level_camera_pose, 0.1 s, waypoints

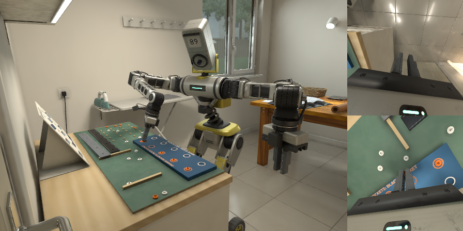R -161 365 997, -34 94 -7, -19 1 98, 4. L 302 313 564, 0 100 0, 42 0 -91, 14. Base. Camera 1245, -1 25 97, 100 4 0
R460591499466594493481501598004 L575578391500600500542500409014 B500500500

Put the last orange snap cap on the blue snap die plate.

R465597503466594497491500600000
